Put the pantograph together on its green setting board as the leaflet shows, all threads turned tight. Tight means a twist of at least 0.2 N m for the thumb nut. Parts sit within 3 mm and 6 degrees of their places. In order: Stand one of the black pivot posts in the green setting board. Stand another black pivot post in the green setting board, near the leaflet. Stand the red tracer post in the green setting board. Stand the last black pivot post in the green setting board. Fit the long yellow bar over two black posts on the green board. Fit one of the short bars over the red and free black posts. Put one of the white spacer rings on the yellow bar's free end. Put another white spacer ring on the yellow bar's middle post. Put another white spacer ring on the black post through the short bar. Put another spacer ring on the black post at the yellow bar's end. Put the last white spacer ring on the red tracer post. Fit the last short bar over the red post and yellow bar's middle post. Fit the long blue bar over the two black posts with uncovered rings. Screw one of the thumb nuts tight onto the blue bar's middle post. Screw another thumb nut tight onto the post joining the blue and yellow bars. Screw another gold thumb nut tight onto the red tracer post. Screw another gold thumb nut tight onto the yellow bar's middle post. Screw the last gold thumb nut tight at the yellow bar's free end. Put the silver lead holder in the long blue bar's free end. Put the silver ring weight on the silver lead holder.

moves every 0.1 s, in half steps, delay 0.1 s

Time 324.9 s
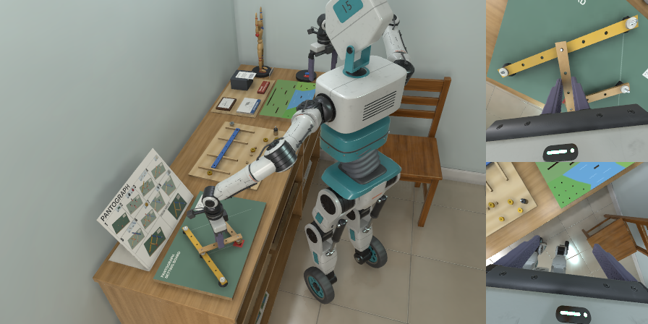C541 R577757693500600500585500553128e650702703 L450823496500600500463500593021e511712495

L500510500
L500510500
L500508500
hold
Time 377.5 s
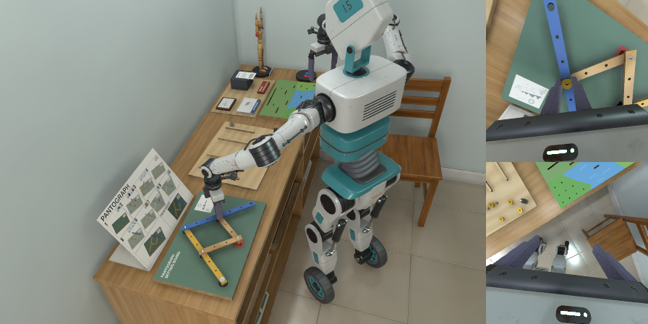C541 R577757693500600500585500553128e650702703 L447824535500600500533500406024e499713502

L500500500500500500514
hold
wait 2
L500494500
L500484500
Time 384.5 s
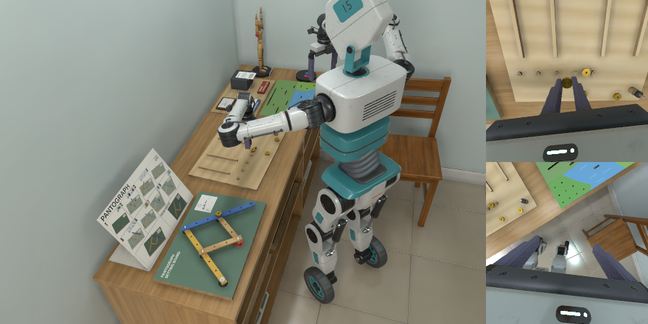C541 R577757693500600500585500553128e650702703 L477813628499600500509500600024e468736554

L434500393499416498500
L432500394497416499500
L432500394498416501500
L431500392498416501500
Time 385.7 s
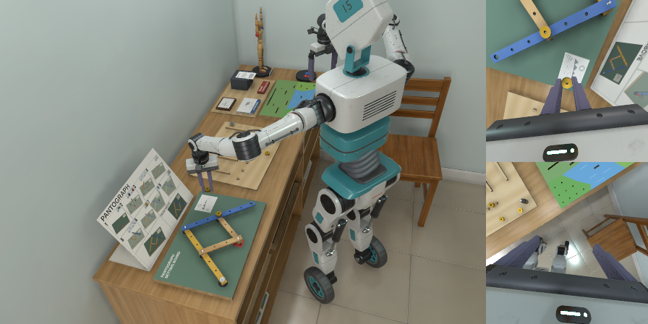C541 R577757693500600500585500553128e650702703 L431813556501600500405501470024e485716514

L434500393499416503500
L432498394499418503500
L435500401498422501500
L445504415498434501500
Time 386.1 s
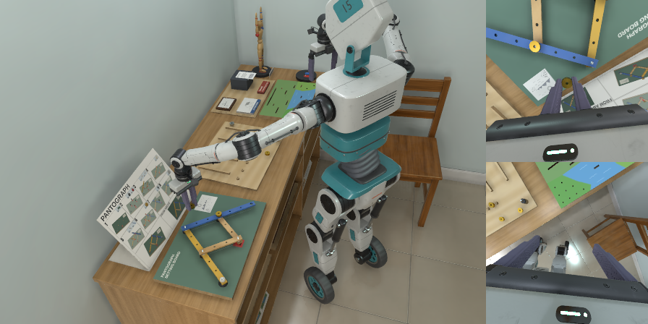C541 R577757693500600500585500553128e650702703 L418813536500600500436500423024e484716515

L457508433498448501500
L471512458499466503500
L485516476498482501500
L494516490
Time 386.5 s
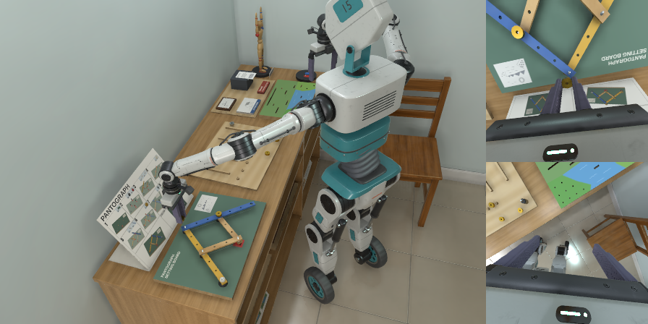C541 R576757693500600500585500553128e650702703 L410815523500600500466500406024e480721520

L498512496
L500506500501500502500
hold
hold
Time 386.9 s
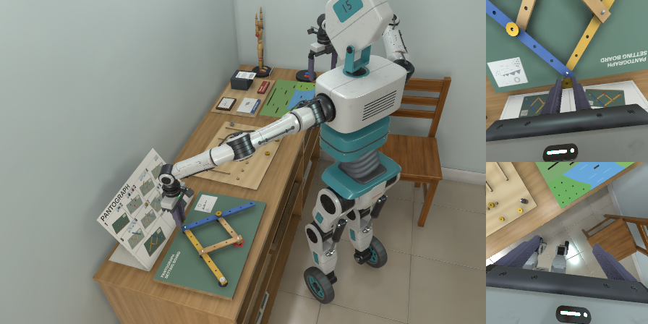C541 R576757693500600500585500553128e650702703 L409817522500600500468500405024e479722522

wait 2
L504502498
L507506497
L507506497
L508506499
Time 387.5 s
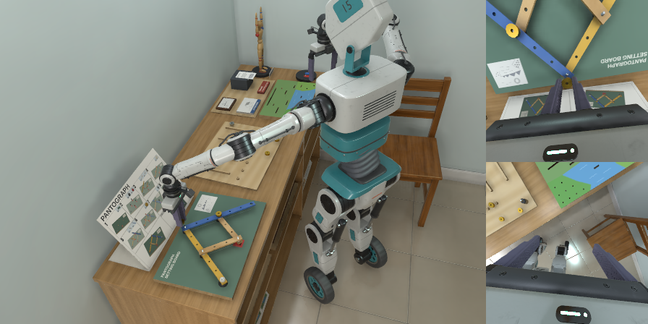C541 R576757693500600500585500553128e650702703 L410818522500600500468500405024e479721521

L509506496501500497500
L507506495
L506506498500500500500
L504506498
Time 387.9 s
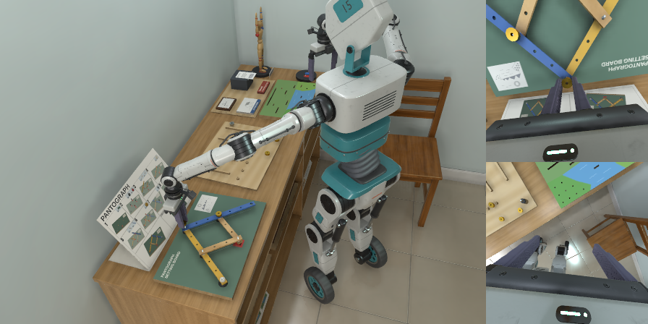C541 R577757693500600500585500553128e650702703 L412819521501600500468501405024e480721521

L501506497
L500508500
L500510500
L500508500
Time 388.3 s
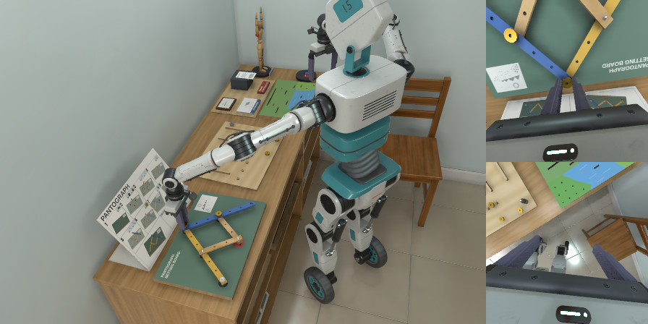C541 R577757693500600500585500553128e650702703 L412821521501600500468500405024e480721521

L501506502
hold
hold
L499502503500550500500
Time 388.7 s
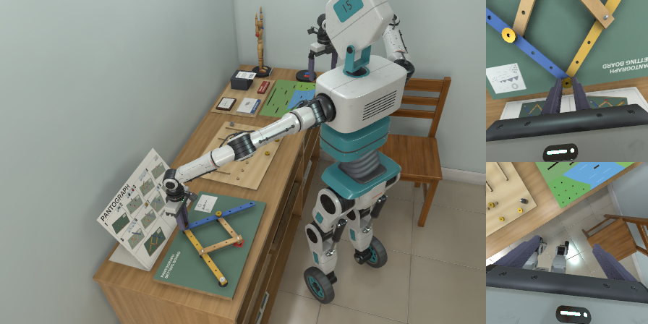C541 R577757693500600500585500553128e650702703 L412822521500600500468500405024e479722521

L499502503500600500500
L501502502500616500500
L500502500500616500500
Re500500500 L500502500500618500500e501508497
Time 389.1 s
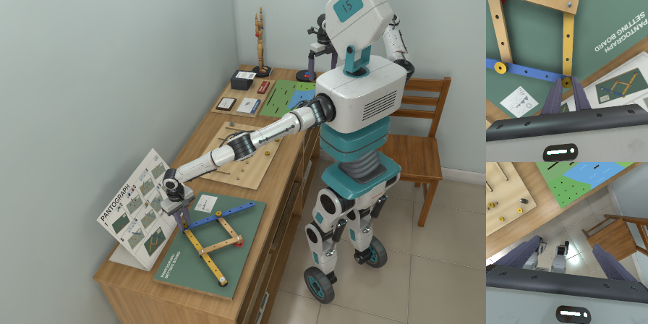C541 R577757693500600500585500553128e650702703 L412822521500600499420500440024e480721521

L500502500500618500500
L500502500500616500500
L500502500500616500500
L500502500500618500500
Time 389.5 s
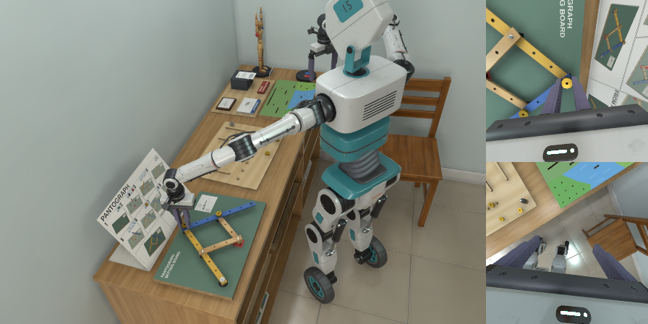C541 R577757693500600500585500553128e650702703 L412822521500600499403500525024e480722520

L500502500500618500500
L500502500500616500500
L498502501500616500500
L498502501500618500500
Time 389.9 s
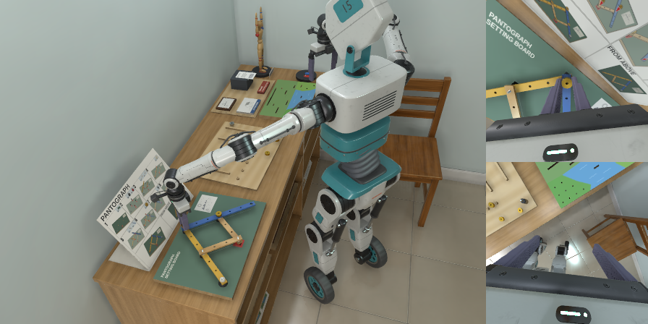C541 R577757693500600500585500553128e650702703 L412822521500600499459500591024e480722520

L498502501500618500500
L497502499500618500500
L497502499502616499500e500506496
L498502501503616501500
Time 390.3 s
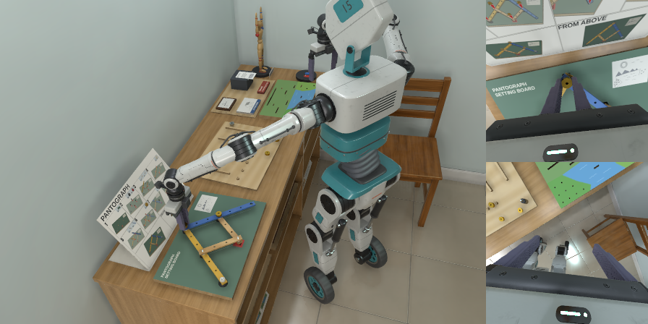C541 R577757693500600500585500553128e650702703 L412822521500600499547501589024e480722520

L498502501501618502500
L498502501500618500500
L498502501500616500500
L498502501501616502500
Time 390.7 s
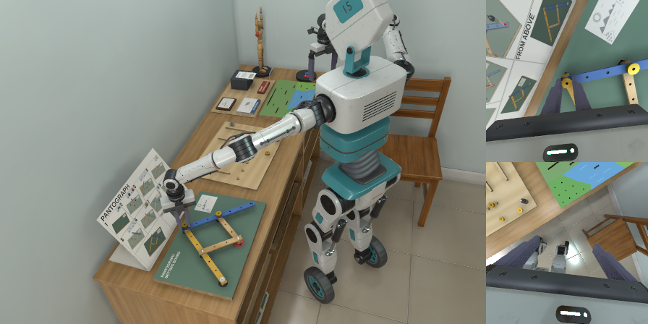C541 R577757693500600500585500553128e650702703 L412822521500600500598500519024e480723520

L498502501501614502510
L498502501500592500500
L499502503500558500500
L499502503500486500500
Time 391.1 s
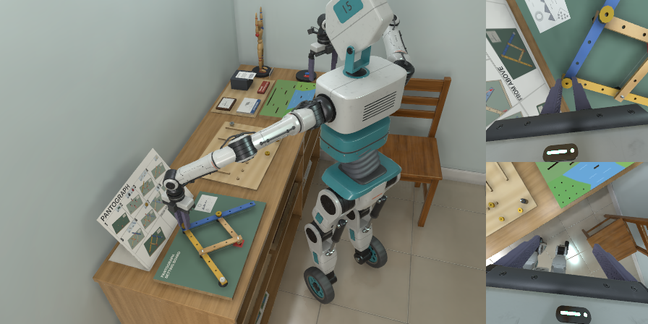C541 R577757693500600500585500553128e650702703 L412822521500600500581500442024e480723520

L499502503500418500500
L498502501501388502500
L499502498501382502500
Re501500502 L499500498500382500500e502504495
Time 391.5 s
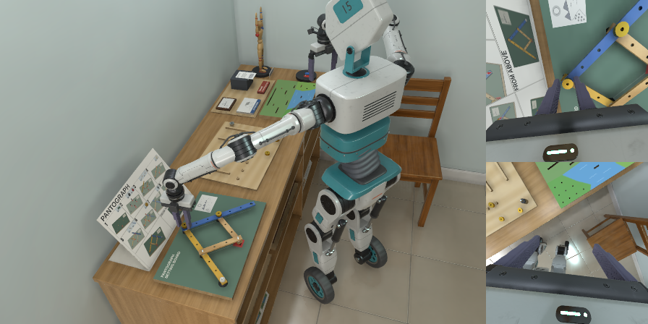C541 R576757693500600500585500553128e650702703 L412823521500600500600500492034e480722520

L502500499500382500500
L499500503501378502500
L501500497500382500500
L500500500500384500500
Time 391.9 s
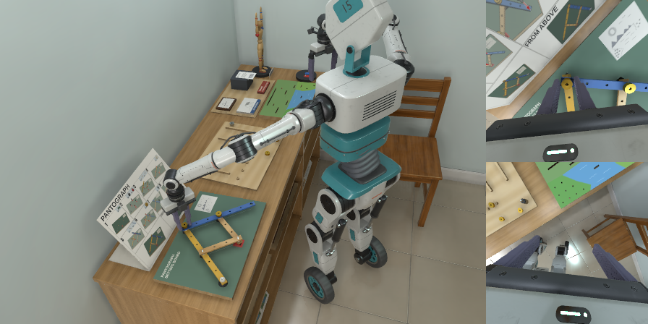C541 R576757693500600500585500553128e650702703 L412823521499600500575501566034e480723520

L500500500500384500500
L500500500500382500500
L500500500500382500500
L500500500500384500500
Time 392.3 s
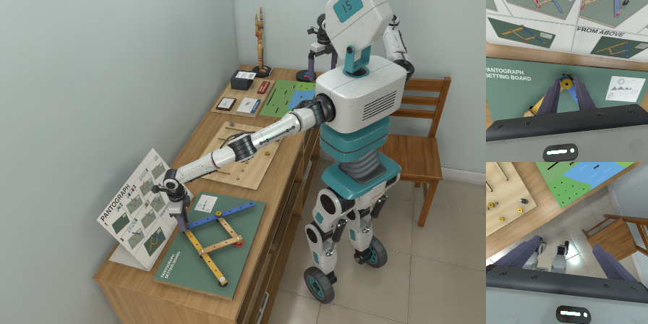C541 R577757693500600500585500553128e650702703 L412823521500600500484500599034e480722520

L500500500500384500500
L500500500500382500500
L500500500500382500500
L500500500500384500500
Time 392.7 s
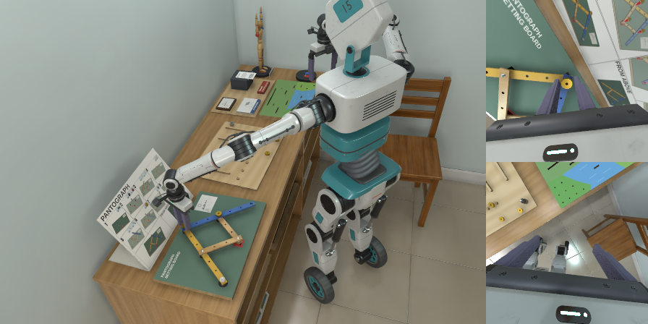C541 R577757693500600500585500553128e650702703 L412823521500600500419500559034e480722521

L500500500500384500500
L500500500500384500500
L500500500499384498500e499506498
L501500502499382498500
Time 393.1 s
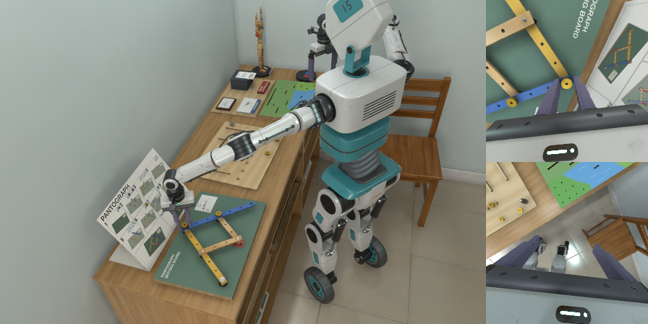C541 R577757693500600500585500553128e650702703 L412823521500600500403500474034e479722521

L501500502500386500486
L502500499500408500500
L499500498500434500500
L500500500500466500500
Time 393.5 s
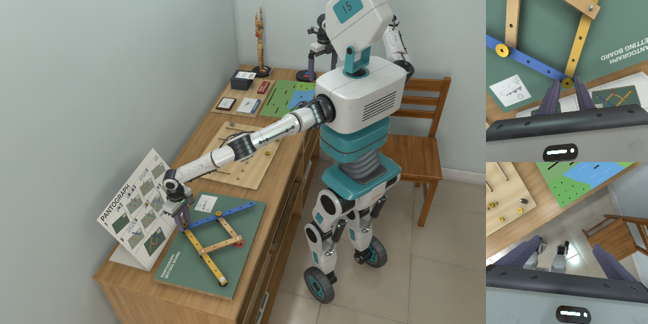C541 R577757693500600500585500553128e650702703 L412823521500600500453500412034e480722521

L500500500500490500500
hold
hold
L501500502500500500494
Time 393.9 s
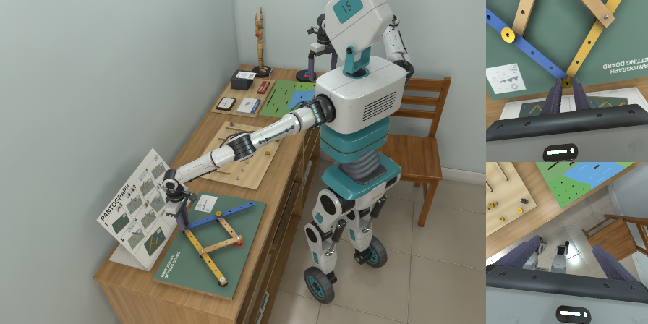C541 R576757693500600500585500553128e650702703 L412823521500600500468500405024e479722521

hold
hold
L500500500
hold
L500500500500508500500
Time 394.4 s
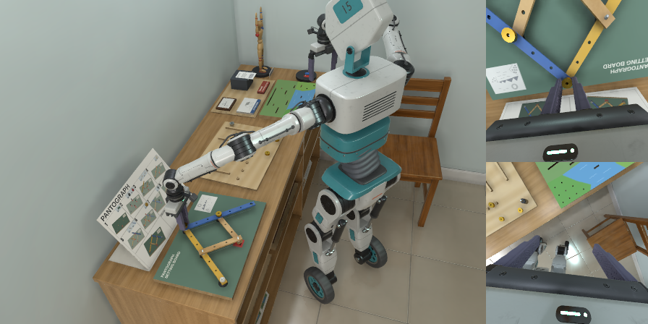C541 R577757693500600500585500553128e650703703 L412823521500600500468500405024e479722521

L500500500500550500500
L500500500500594500500
L500500500500614500500
L500500500500616500500
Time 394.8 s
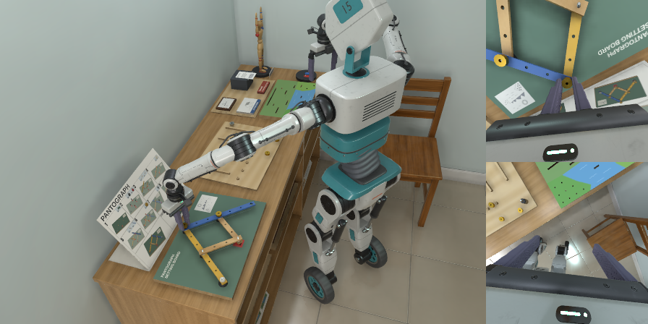C541 R577757693500600500585500553128e650702703 L412823521500600500427500431024e479722521

L499500498500616500500
L499500498500618500500
L499500498500618500500
L500500500500616500500
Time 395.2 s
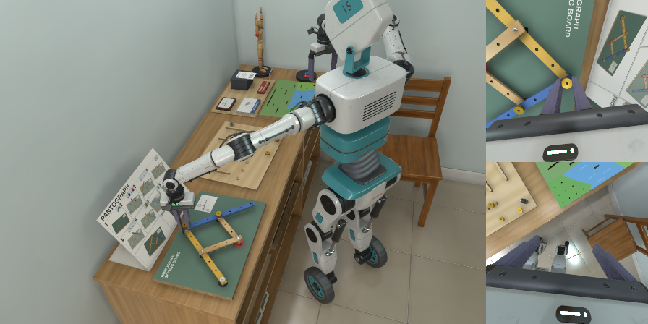C541 R577757693500600500585500553128e650702703 L412823521501600500403501525024e479722521

Re501500502 L500500500501616502500e504504494
L497500499501618502500
L498500501500618500500
L498502501500618500500
